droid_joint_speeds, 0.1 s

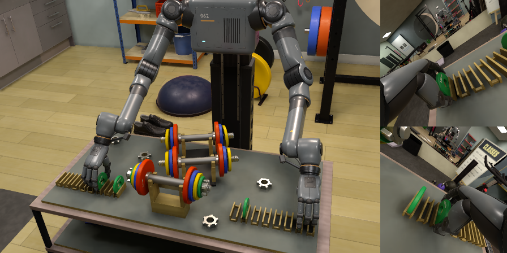R joints 32 22 -16 54 15 -43 26, 723 -330 800, 8 1 -100, 98 -17 7, 56, tips 17 11 124, 28 91 125, 6 75 124, -16 80 121. L joints 35 30 -22 45 29 -27 18, 739 404 799, 21 0 -98, -97 -12 -20, 50, tips 16 -15 123, 28 -94 124, 6 -67 122, -15 -77 121. Torso joints 709. Base. Camera 1695 380 1727, -80 -28 -53, -29 95 -6

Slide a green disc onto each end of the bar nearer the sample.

[-0.01, 0.00, 0.00, 0.02, 0.00, 0.00, 0.00, 0.63, 0.006, 0.029, -0.018, 0.000, -0.034, -0.013, 0.000, -0.027, -0.001, 0.000, 0.000, 0.000, -0.02, 0.00, 0.01, 0.03, -0.02, -0.01, 0.02, 0.61, -0.004, 0.062, 0.010, 0.005, -0.031, 0.000, 0.000, -0.014, 0.001, 0.000, 0.000, 0.000, 0.000, 0.000, 0.000, 0.00]
